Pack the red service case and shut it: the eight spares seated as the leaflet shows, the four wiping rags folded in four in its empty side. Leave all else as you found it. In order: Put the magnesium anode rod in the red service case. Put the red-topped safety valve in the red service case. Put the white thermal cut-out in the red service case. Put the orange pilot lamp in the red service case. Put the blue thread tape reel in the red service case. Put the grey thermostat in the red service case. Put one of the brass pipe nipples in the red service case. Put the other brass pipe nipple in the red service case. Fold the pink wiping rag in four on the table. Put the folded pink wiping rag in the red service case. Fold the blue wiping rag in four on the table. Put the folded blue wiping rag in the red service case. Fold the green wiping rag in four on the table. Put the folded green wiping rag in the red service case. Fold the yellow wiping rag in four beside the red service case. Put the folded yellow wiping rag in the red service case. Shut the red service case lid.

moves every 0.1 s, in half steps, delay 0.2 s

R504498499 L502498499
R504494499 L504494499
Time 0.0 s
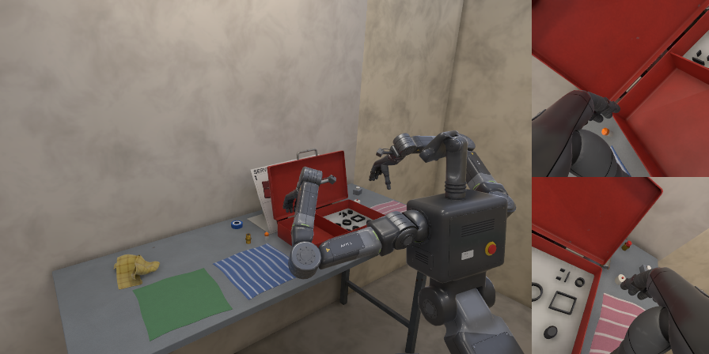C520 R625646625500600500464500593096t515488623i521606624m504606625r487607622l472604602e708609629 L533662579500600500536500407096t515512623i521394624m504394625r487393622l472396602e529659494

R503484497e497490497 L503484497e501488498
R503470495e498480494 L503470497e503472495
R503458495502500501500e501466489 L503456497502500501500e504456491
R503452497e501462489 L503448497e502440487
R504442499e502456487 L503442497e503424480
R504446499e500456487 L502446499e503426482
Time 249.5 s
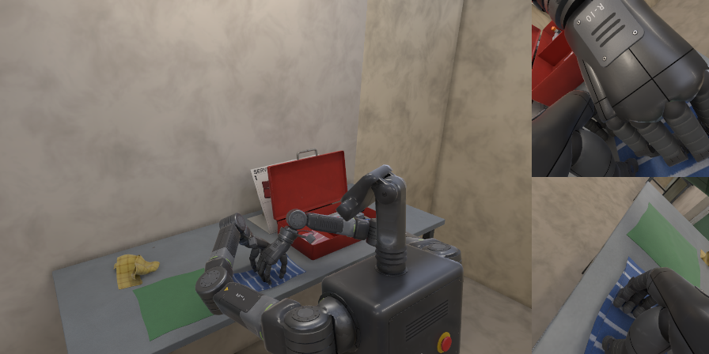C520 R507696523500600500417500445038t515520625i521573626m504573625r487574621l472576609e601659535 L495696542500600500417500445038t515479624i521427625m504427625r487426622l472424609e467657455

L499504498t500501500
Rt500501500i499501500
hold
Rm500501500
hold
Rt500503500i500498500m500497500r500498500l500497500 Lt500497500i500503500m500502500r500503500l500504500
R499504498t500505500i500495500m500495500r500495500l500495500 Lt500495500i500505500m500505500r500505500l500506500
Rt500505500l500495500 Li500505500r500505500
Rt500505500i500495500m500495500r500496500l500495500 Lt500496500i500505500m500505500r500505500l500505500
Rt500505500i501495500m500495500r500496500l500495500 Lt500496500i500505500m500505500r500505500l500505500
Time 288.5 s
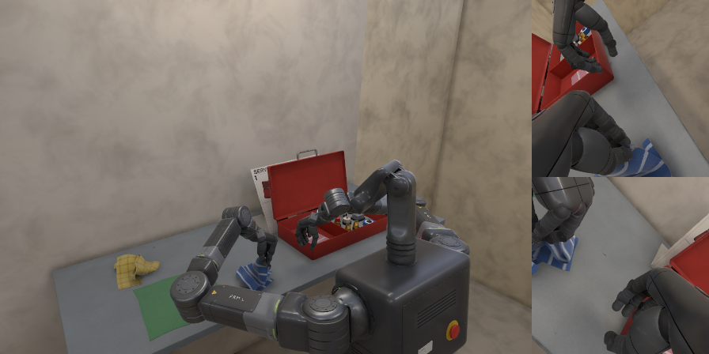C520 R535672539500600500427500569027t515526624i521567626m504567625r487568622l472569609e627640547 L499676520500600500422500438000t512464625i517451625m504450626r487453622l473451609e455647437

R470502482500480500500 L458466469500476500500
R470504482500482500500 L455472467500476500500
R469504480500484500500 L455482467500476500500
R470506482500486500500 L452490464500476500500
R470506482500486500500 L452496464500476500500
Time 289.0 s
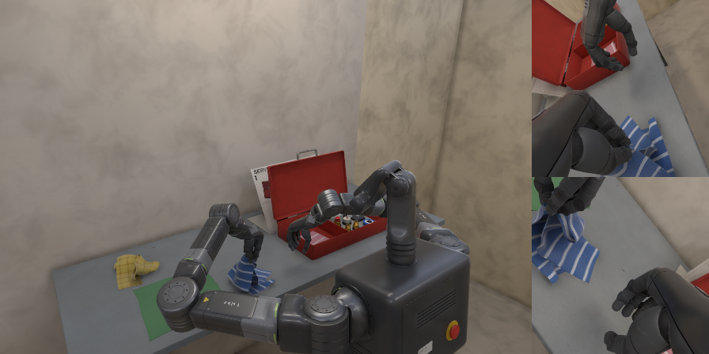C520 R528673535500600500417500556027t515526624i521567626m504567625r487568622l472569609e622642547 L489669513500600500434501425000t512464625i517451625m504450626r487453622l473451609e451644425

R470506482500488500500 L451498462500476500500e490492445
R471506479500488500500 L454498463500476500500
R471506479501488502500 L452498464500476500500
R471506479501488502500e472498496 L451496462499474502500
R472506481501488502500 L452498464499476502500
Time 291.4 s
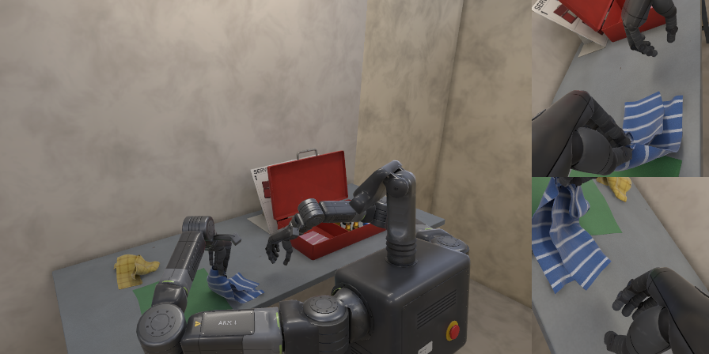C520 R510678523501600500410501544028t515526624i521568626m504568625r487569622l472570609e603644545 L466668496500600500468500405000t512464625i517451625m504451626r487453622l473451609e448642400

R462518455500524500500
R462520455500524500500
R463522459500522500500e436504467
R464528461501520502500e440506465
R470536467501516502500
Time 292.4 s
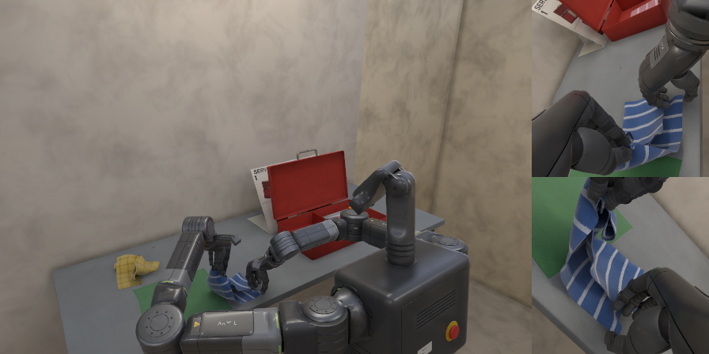C520 R492693504500600500429500571028t515526624i521568626m504568625r487569622l472570609e576650532 L466668496500600500468500405000t512464625i517451625m504451626r487453622l473451609e448642401

hold
hold
hold
hold
R502496501
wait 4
R504500501
R504502501
R502504499
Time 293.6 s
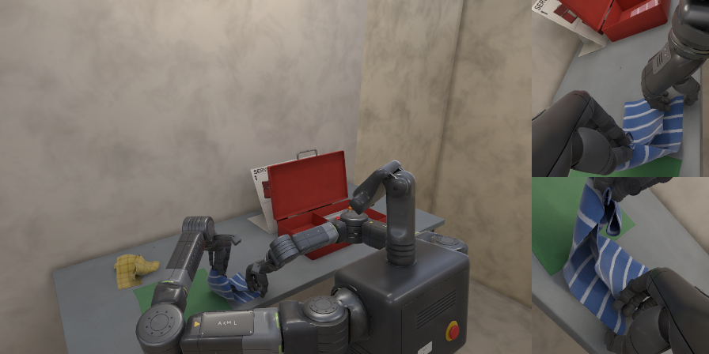C520 R492695505500600500429500571028t515526624i521568626m504568625r487569622l472570609e576651532 L466668496500600500468500405000t512464625i517451625m504451626r487453622l473451609e448642401

R502502499
R502502499
R504502499
hold
hold
Rt500505500i500495500m500496500r500495500l501495500
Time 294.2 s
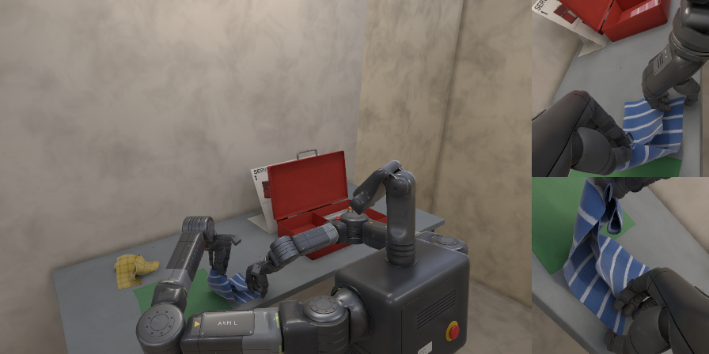C520 R492696505500600500429500571028t515526624i521568626m504568625r487569622l472570609e576652532 L466668496500600500468500405000t512464625i517451625m504451626r487453622l473451609e448642401

hold
Rt500505500i500494500m500496500r500495500l500495500
Rt500504500i500494500m500496500r500495500l500495500
Rt500504500i500494500m500496500r500495500l500495500
Rt500504500i500494500m500496500r500495500l500495500
Rt500505500i500493500m500496501r500494500l500495500
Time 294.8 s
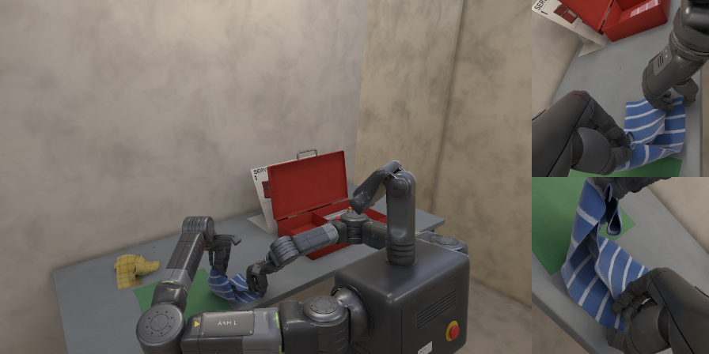C520 R492696505500600500429500571017t515531624i521562626m504564625r487563622l472564609e576652532 L466668496500600500468500405000t512464625i517451625m504451626r487453622l473451609e448642401

Rt500506499i500493499m500496500r500494500l500495500
Rt500505500i500493499m500495500r500494500l500495500
Rt500505500i500494499m500494500r500494500l500495500
R504500499t500505500i500495499r501494500l500495500
Rt500506500i500495499m500495500r501495500l500495500
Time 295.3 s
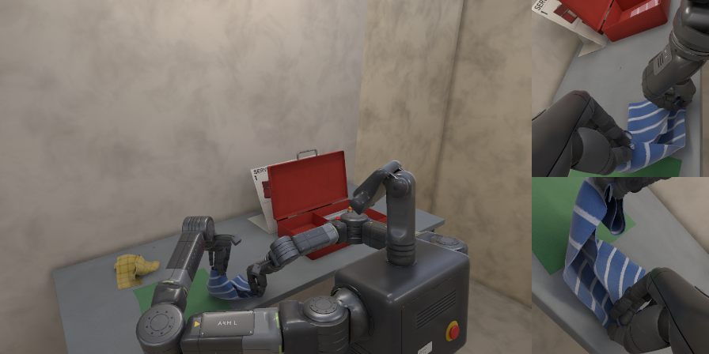C520 R492696505500600500429500571005t515536624i521554626m504558625r487554622l472557609e576652532 L466668496500600500468500405000t512464625i517451625m504451626r487453622l473451609e448642401

Rt500507499m500494500
R502502499t500508499m500494500
Rt501507498i499497499m500498499l501499500
Rt501516495i499492497m501497498
R504502499t502524491i498488495m501495497
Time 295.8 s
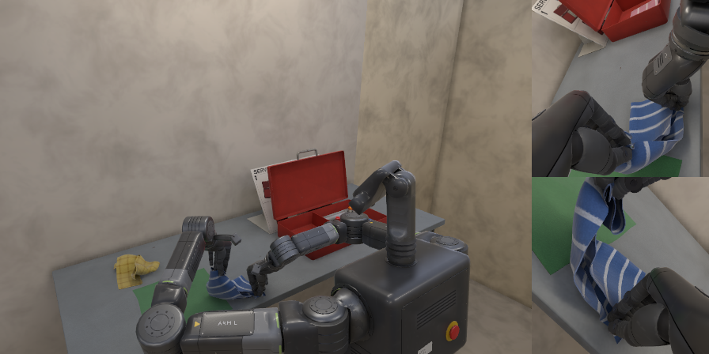C520 R492696505500600500429500570000t515540626i522550625m504550626r488547622l472550609e576652532 L466668496500600500468500405000t512464625i517451625m504451626r487453622l473451609e448642401

Rt503525489i498486494m501494496
hold
Rt504521491
hold
hold
R504488501
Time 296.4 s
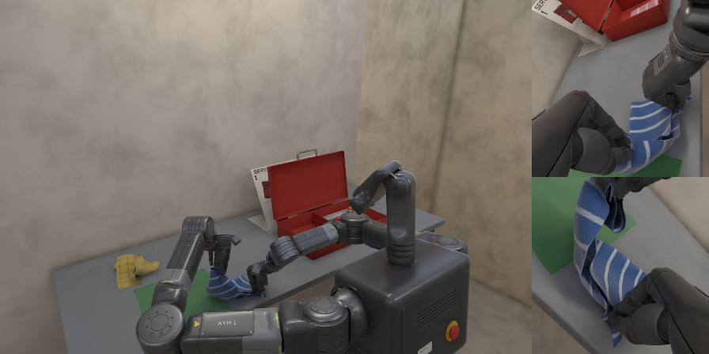C520 R492696505500600500429500570000t513545624i521550626m504549625r488547622l473549609e576652532 L466668496500600500468500405000t512464625i517451625m504451626r487453622l473451609e448642401

R507480502
R510468505m501494498
R513464509
R516460512
R518462511t502499500i500498499m499501499r500502500l500501500
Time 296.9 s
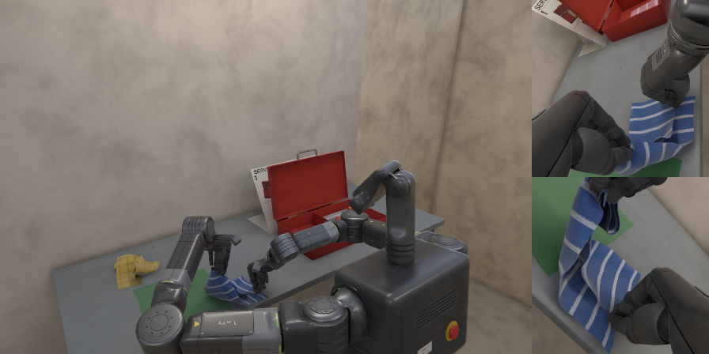C520 R493693505500600500429500570000t513545624i521550626m504549625r488547622l473549609e576650532 L466668497500600500468500405000t512464625i517451625m504451626r487453622l473451609e448642401

R520462511i501500500m499501500r500504500l500504500
R520464513t501501499i500498499
R520464513t502511496i499493497m500498499
R520464513t502508497i499495498m500499499
R518472511t501503499i500497499
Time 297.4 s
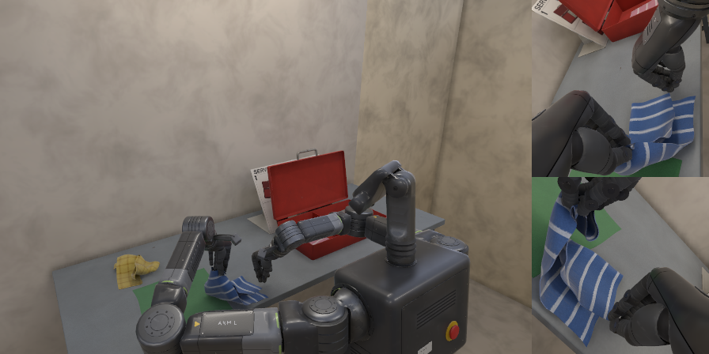C520 R497684508500600500429500571000t514543625i521552626m504550625r488550622l473552609e580646535 L466668496500600500468500405000t512464625i517451625m504451626r487453622l473451609e448642401

R513478509t501502499i500498499
hold
R504494501
Rt501504499i500497499
hold
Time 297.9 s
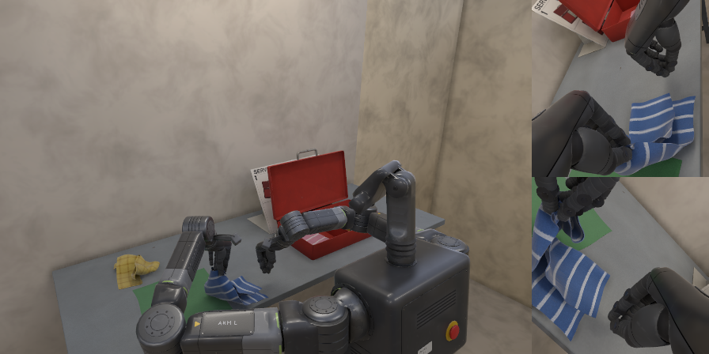C520 R500678511500600500429500570000t514543624i521552626m504550625r488551622l473553609e583643537 L466668496500600500468500405000t512464625i517451625m504451626r487453622l473451609e448642401

hold
R501500498501494502500t501501499i500499500m500501500r499502500l500502500e505494503
R501502496501484502500t500492500i501507501m500508501r499508500l499507500
R500504494501474502500t500483501i500515501m500515501r500516501l498513500
R500504494501470502500t500481501i500516501m501512500r501512500l500516500
R498504494501466502500i499513500m500512500r501508499
R498504492501466502500i499505499r500506499
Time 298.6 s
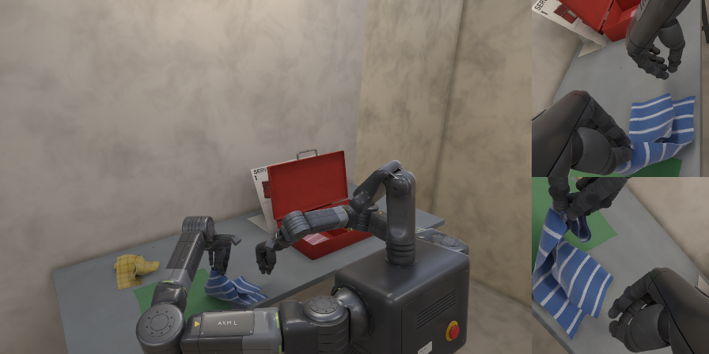C520 R500679510499600500423499563006t514537624i522558627m504557626r487559622l472560609e585643538 L466668496500600500468500405000t512464625i517451625m504451626r487453622l473451609e448642401

R497506490500466500500m500505500
R500506492500466500500t501500500l500501500
R500506494501466502500
R500506494499466502500
R498506492499466502500
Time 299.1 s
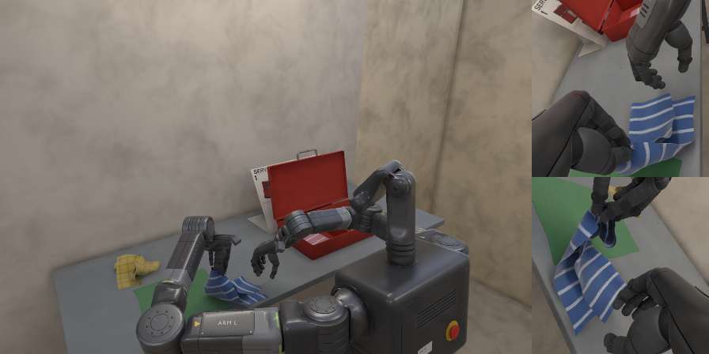C520 R498681508499600501408499539031t514524625i521570626m504569625r488570621l472571609e589646540 L466668496500600500468500405000t512464625i517451625m504451626r487453622l473451609e448642401

R498504492499466502500
R498504492501464502500
R498504494501466502500
R500506492501466502500e505504503
R500506492499466502500e504504501
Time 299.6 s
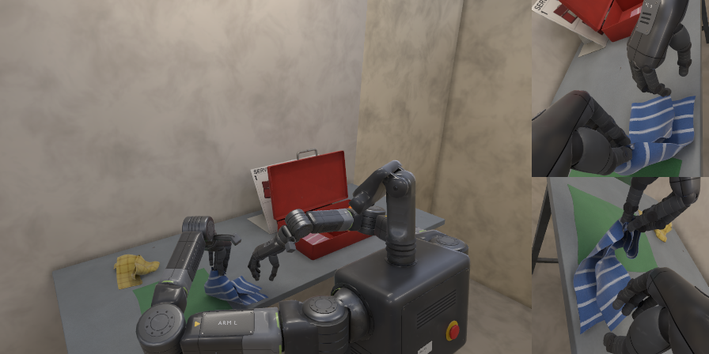C520 R497682506497600500401497510031t515524625i521570626m504570625r488570621l472572609e592649541 L466668496500600500468500405000t512464625i517451625m504451626r487453622l473451609e448642401

R498506492501466502500
R498504492501466502500
R500506492500466500500
R498506492498466501500
R494512487501472502500
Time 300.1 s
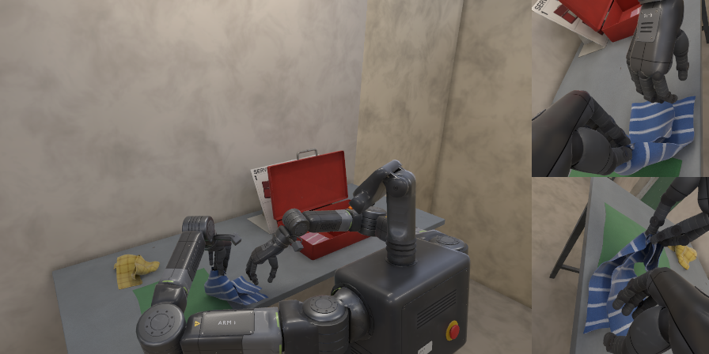C520 R496684505496600499402496480031t515524625i521570626m504570625r488570621l472572609e593650541 L466668496500600500468500405000t512464625i517451625m504451626r487453622l473451609e448642400

R489520482501480502500
R485530477
R484538480500496500500
R492538486
R498528494
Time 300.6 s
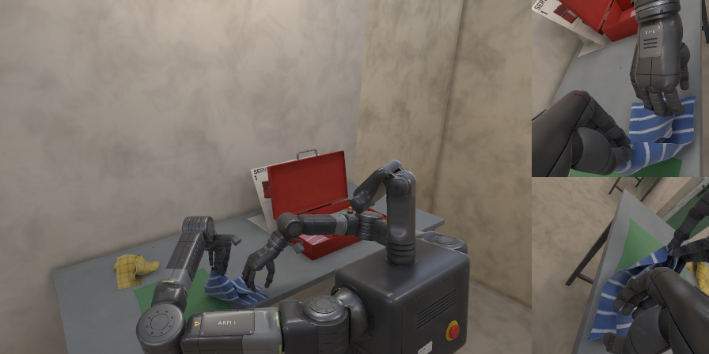C520 R494688502496600498408495461031t515524625i521570626m504570625r488570621l472572609e590654539 L466668496500600500468500405000t512464625i517451625m504451626r487453622l473451609e448642400

R502514499
hold
hold
hold
hold
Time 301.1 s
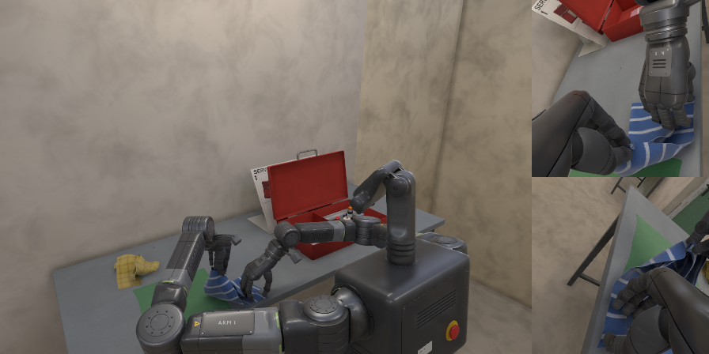C520 R492695500496600498408496460031t515524625i521570626m504570625r488570621l472572609e588657538 L466668496500600500468500405000t512464625i517451625m504451626r487453622l473451609e448642401

R504500499
R504502499
R502504499
R502504499
R502506499
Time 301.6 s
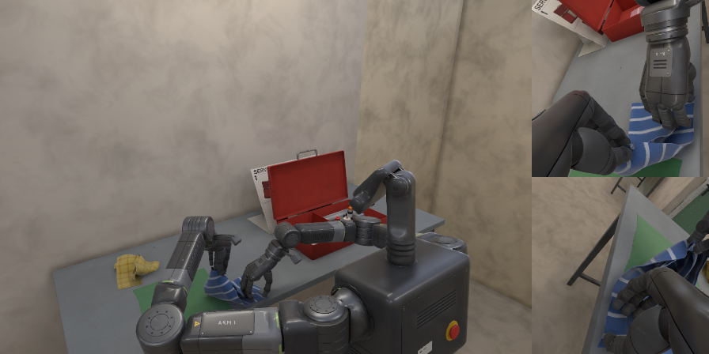C520 R492696500496600498408496460031t515524625i521570626m504570625r488570621l472572609e589658538 L466668496500600500468500405000t512464625i517451625m504451626r487453622l473451609e448642401

hold
R502504499
hold
Rt500501500
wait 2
Rt500506500i500493500m500495500r500495500l500495500
hold
Ri500493500m500495500r500495500l500495500
Rt500504500i500493499m500495500r500495500l500495500
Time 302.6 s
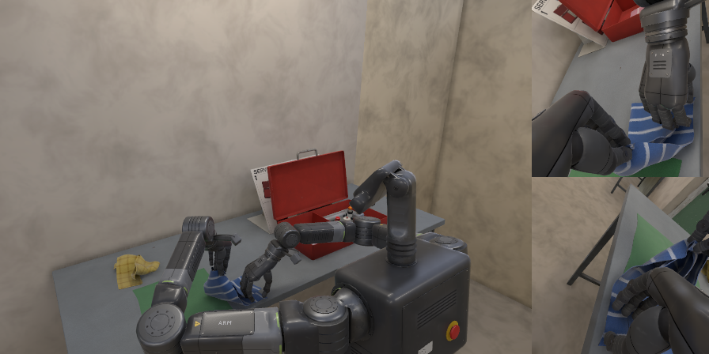C520 R492696500496600499408496460025t515527625i521566626m504567625r488568622l472569609e588658537 L466668496500600500468500405000t512464625i517451625m504451626r487453622l473451609e448642401

Rt500504500i500493499m500495500r500495500l500494500
Rt500504500i500494500m500495500r500495500l500494500
Rt500504500i500495500m500495500r500495500l501494500
Rt500504500i500495500m500495500r500495500l501494500
Rt500504500i500494500m500494500r500495500l500494500
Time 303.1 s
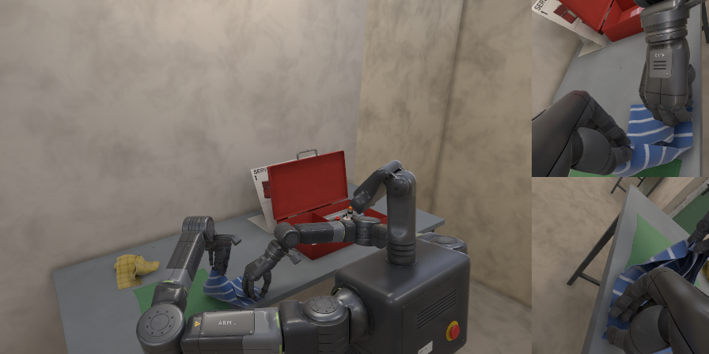C520 R492696500496600499408496460010t515533624i521556626m504559626r488560622l472560609e588658537 L466668496500600500468500405000t512464625i517451625m504451626r487453622l473451609e448642401

Rt500504500i500495499m500494499r500495500l500494500
Rt500504500i500494499m500494500r500495500l500494500
R504504499t500505500m500495500r500495500l500495500
Rt500505500m500495500r500495500
Rt501506500r500496500
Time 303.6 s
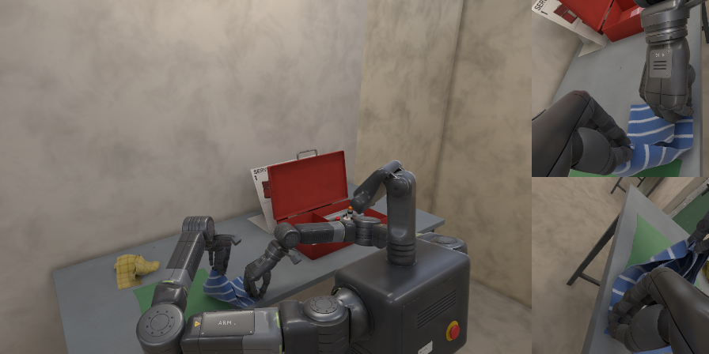C520 R492696500496600499408496460000t514539624i522549625m504551626r488552622l472551610e588658537 L466668496500600500468500405000t512464625i517451625m504451626r487453622l473451609e448642401

Rt501507499
Rt501507499
Rt502510496i499495498m500497498
Rt502517493i498490496m501494497
R502502499t503523489i498487494m501492496
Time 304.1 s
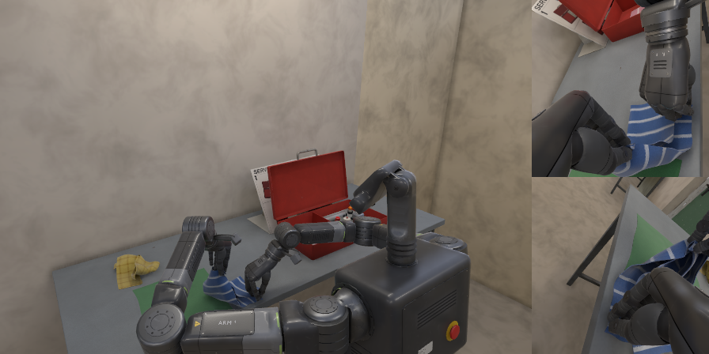C520 R492696500496600499408495460000t514541625i522550626m504548626r488547622l472549610e588658537 L466668496500600500468500405000t512464625i517451625m504451626r487453622l473451609e448642401

hold
R504502499t503520491
Ri496487495
hold
hold
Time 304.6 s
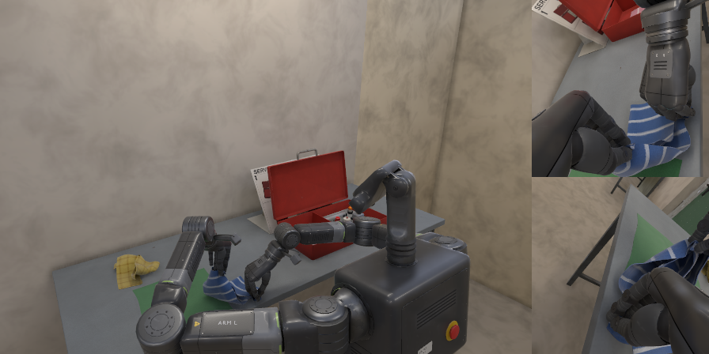C520 R492696499496600499408495460000t515546623i524550625m504546625r488547622l472549610e588658537 L466668496500600500468500405000t512464625i517451625m504451626r487453622l473451609e448642401

R504490501
R507482504
R510470507499502498500
R515466508499504498500i500485494
R515462510499510498500
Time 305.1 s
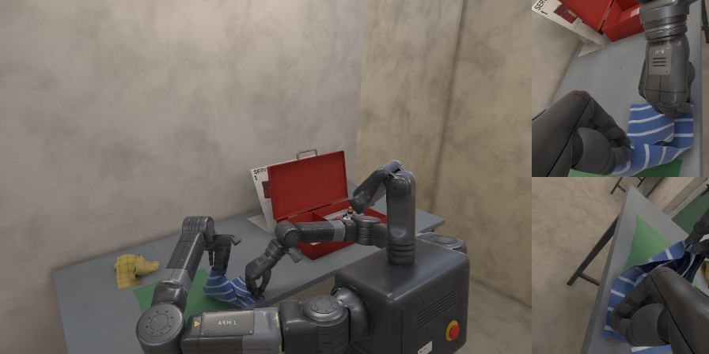C520 R493694500496600499408496460000t514545623i520552626m504546625r488547622l472549610e589657538 L466668496500600500468500405000t512464625i517451625m504451626r487453622l473451609e448642401

R518462511501516498500
R518462511501520496500t501498501i499499499m500504500r500504500l500504500
R518464513501522496500
R515472510501518498500t501501500i499497499m500502500r500503500
R512480507501512498500t501508497i499493498m500499499
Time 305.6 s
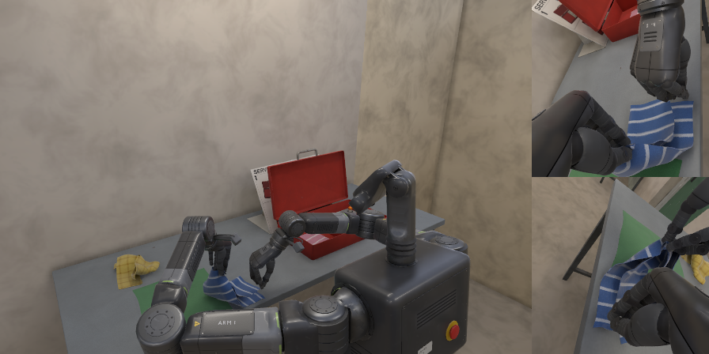C520 R496686503499600499404498471000t515544624i522552626m504548625r488549622l472551609e591652540 L466668496500600500468500405000t512464625i517451625m504451626r487453622l473451609e448642401

R507488504t500502499i500496499m500501500
R504494501500502500500t500499500i500497499
Rt500499500
Rt500501499
hold
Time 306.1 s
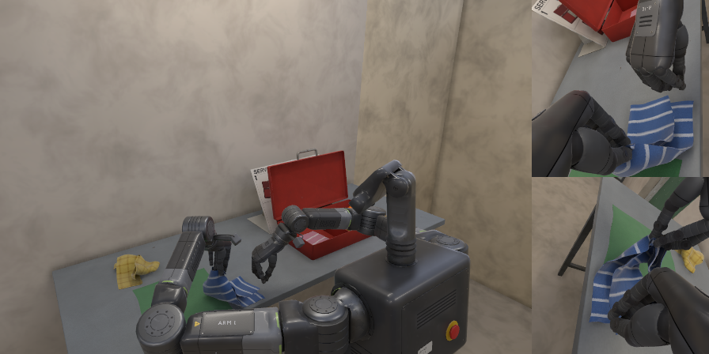C520 R498682504500600500402500479000t515544624i522553626m504550625r488551622l472553610e592649541 L466668496500600500468500405000t512464625i517451625m504451626r487453622l473451609e448642400

hold
Rt500502499i499497499
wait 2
R499502498500496500500t500499500i500499500m500502501r500502500l500502500
R496504495500490500500t500490501i501512502m499509501r500509500l498509501
R493506492500482500500t500479501i501516501m499523503r500520501l500517500
R491506490500478500500t500478501i500518500m500516500r500516500l501517500
R488506489500476500500t500485500i499513499m501512499r500509499l502512499
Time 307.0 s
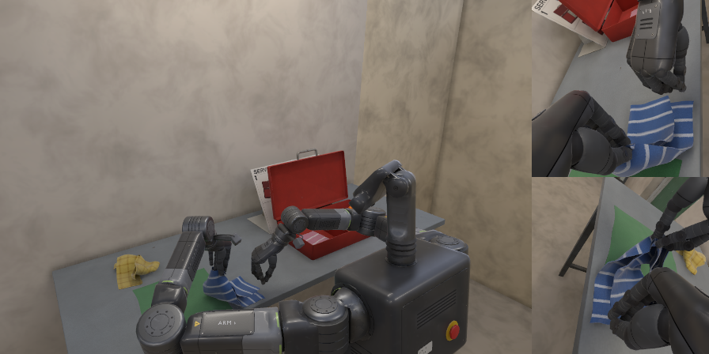C520 R498683504500600500403500476000t515542623i522555627m504552626r488554622l471556610e592650540 L466668496500600500468500405000t512464625i517451625m504451626r487453622l473451609e448642400

R489508491500476500500i499508498m501505498r500505499l501507499
R489508491501476502500i499502499r500504500
R489508491501478502500i500500499
R486510489500478500500t500501500i500499499
R486512487500478500500
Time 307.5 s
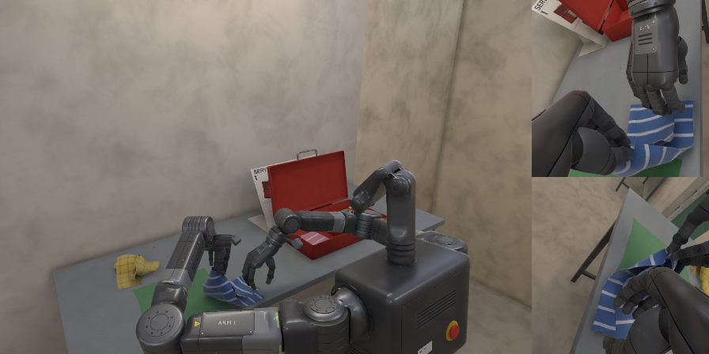C520 R494685502500600500410500457037t515520624i521573626m504572625r487572621l472575609e588652538 L466668496500600500468500405000t512464625i517451625m504451626r487453622l473451609e448642401

R482524487500486500500
R481532485e479512485
R486534489e486512489
R496528493e494510495
hold
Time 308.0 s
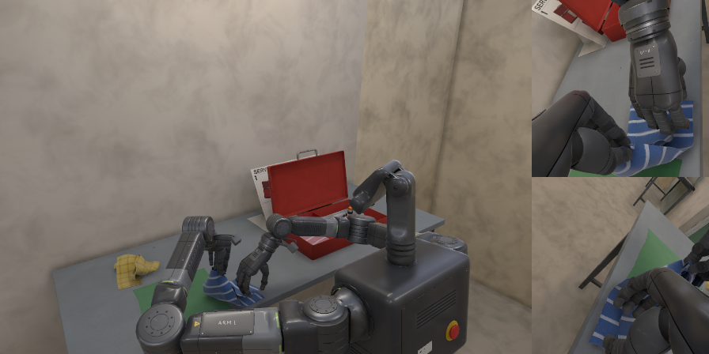C520 R490689499500600500417500445036t515521624i521572625m504573625r487573622l472575609e582655535 L466668496500600500468500405000t512464625i517451625m504451626r487453622l473451609e448642401

hold
R502498499
R502498499
hold
R502498499
R502502499
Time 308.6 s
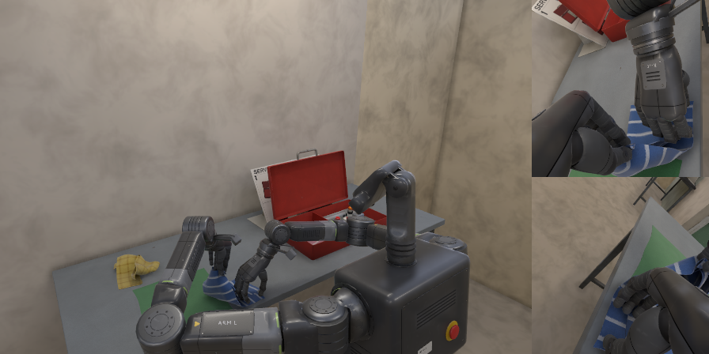C520 R489695498500600500416500445036t515521624i521572625m504573625r487573622l472575609e582656534 L466668496500600500468500405000t512464625i517451625m504451626r487453622l473451609e448642401

R502506499
R504506499
R504506499
R504506499
R502508501
hold
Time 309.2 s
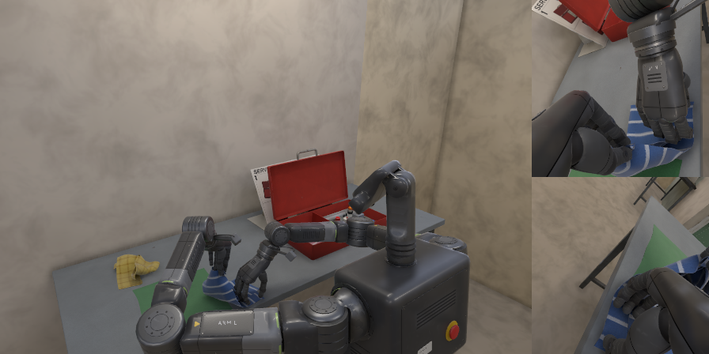C520 R489696498500600500416500445036t515521624i521572625m504572625r487573622l472575609e582657534 L466668496500600500468500405000t512464625i517451625m504451626r487453622l473451609e448642401

Ri499500500
Rt500500501
hold
Ri500501501m500500501
hold
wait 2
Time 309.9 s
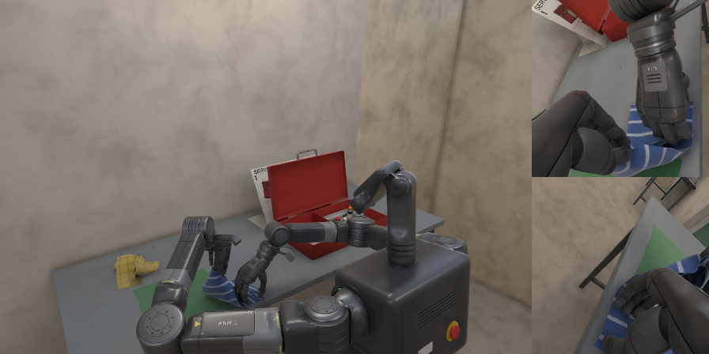C520 R489696498500600500416500445036t515521625i520572625m504572625r487573622l472575609e582657534 L466668496500600500468500405000t512464625i517451625m504451626r487453622l473451609e448642401

R504508499501500498500
hold
R504506499i501501500m499501500
Rt500500499
R504506501
Rm500501500
Rt500501500i500502500
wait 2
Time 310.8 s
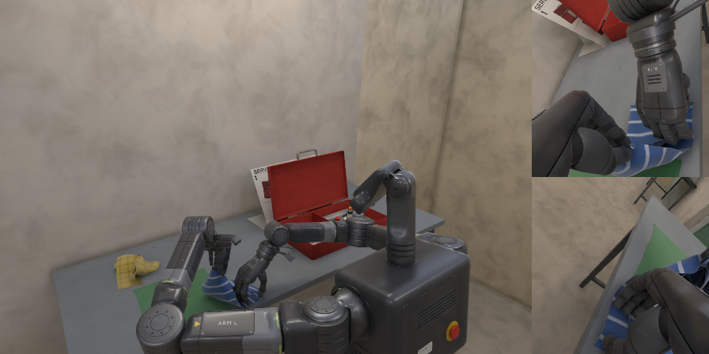C520 R489696498500600500416500445036t515521624i521572625m504572625r487573622l472575609e581657534 L466668496500600500468500405000t512464625i517451625m504451626r487453622l473451609e448642401

Rt500500501
R504506499500500500500
hold
R504506501498500501500m501501501
Rt500500499
hold
R504506499t500499499i500499500
Rt500499500
hold
Rm499500500r500498500l500498500
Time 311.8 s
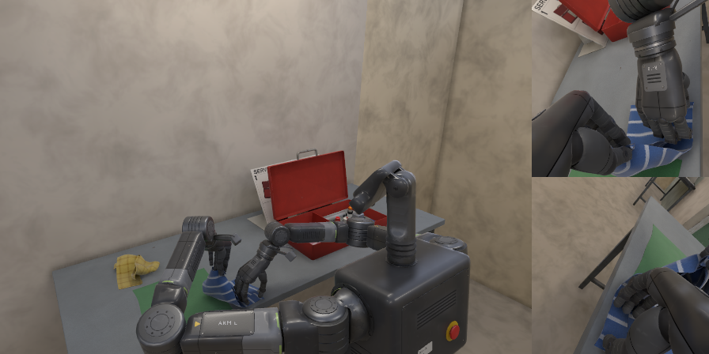C520 R489696498500600499416499445037t515522624i521573625m504573625r487573622l472575609e582657534 L466668496500600500468500405000t512464625i517451625m504451626r487453622l473451609e448642401

Rt500505500i500497500m500498500r500494500l500494500
Rt501510498i500495499m500497499
Rt502517496i500491498m500495499l500496500
Rt502519495i500490498m500494499r500497500l500497500
Ri500492498m500495499l500497500
Rt500509498i500494499m500495500r500497500l500496500
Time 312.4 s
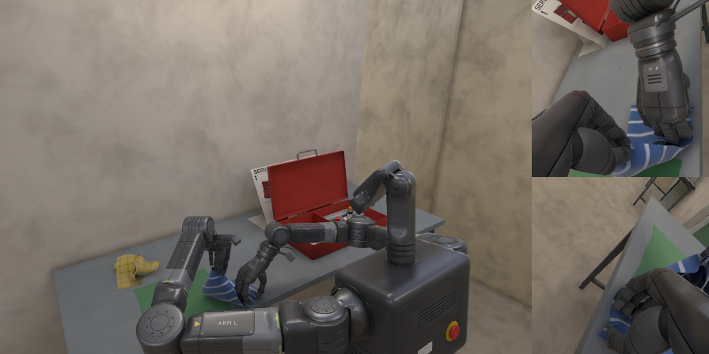C520 R489696498500600499416499445019t516533622i521566624m504568624r488567622l472569609e582657534 L466668496500600500468500405000t512464625i517451625m504451626r487453622l473451609e448642401

Rt500505499i500495499m500496500r500496500l500496500
Rm500497500r500496500
Rt500504499i499495499m500496500r500496500l500496500
R502496499500500500500r500497500
R504492501t500504499i500496500m500497500r500497500l500497500
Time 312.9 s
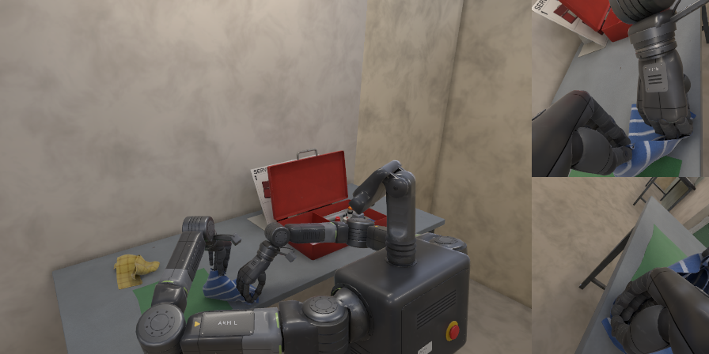C520 R489697498500600499416499445000t517545619i521557622m504561623r488562622l472564609e582658534 L466668496500600500468500405000t512464625i517451625m504451626r487453622l473451609e448642401

R507486502502498499500t501505499i500495500m500497500r500497500l500497500
R510478505i500495499r500497500
R510472505t501506498i500494498m500497500r500497500l501497500
R512468505t501507498i500493498m500497500r500497500l501497500
R512468505
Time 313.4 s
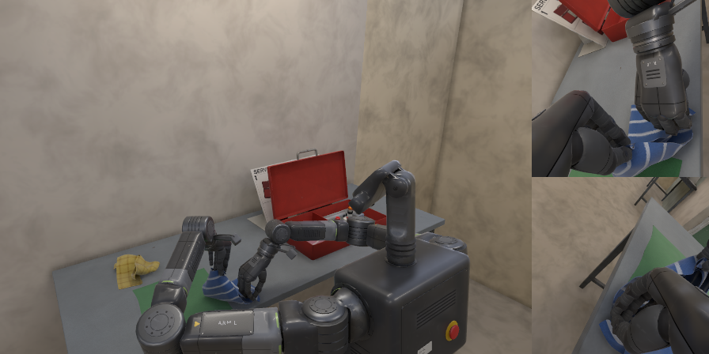C520 R489694498500600500417500444000t516546620i521556624m504557623r488557622l472559609e582656535 L466668497500600500468500405000t512464625i517451625m504451626r487453622l473451609e448642401

R510474505t501507497i499492497m500498499r500498500l500498500
R507482504t501508497i499491497m500497499r500498500l500498500
R507490502r500498500
hold
Rt499493504i500499501m500500502r500495500l500496500
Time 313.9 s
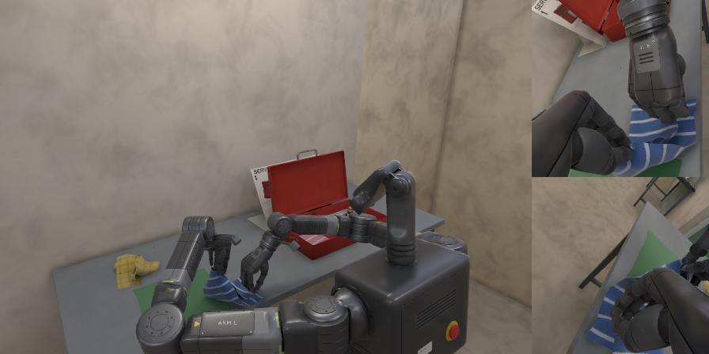C520 R491688500500600500417500444000t516547620i521556624m504553623r487553622l473555609e584654536 L466668496500600500468500405000t512464625i517451625m504451626r487453622l473451609e448642401

Rt499494504i500498501m500499502r500498500l500498500
Rt500496503i500497500m500498501
Rt500500501i500496500m500499500
Rt501506498i500496498m500499499
R501500498t501502499i500500499m500502500r500504500l499503501
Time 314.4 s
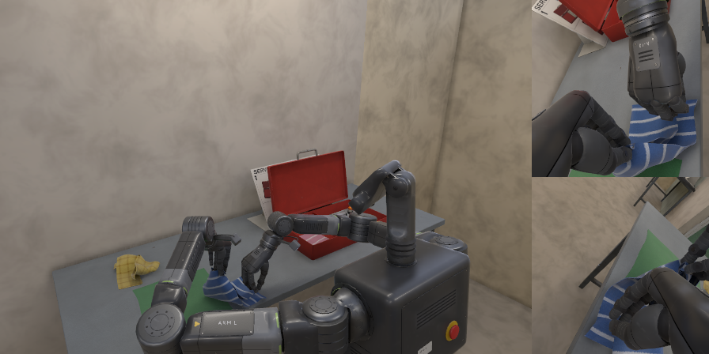C520 R492688500500600500417500444000t515541624i521554625m504552625r488550622l473553609e584653536 L466668496500600500468500405000t512464625i517451625m504451626r487453622l473451609e448642401

R499502496t500491500i500509500m500511501r500508500l498511501
R496506493t500481501i500513501m500518501r500519501l499519500
R495508491t500480500i500517500m500515500r500515500l501517499
R495510491t500487500i500512500m500511500r500509499
R495510491m500505500r500506499l501505500
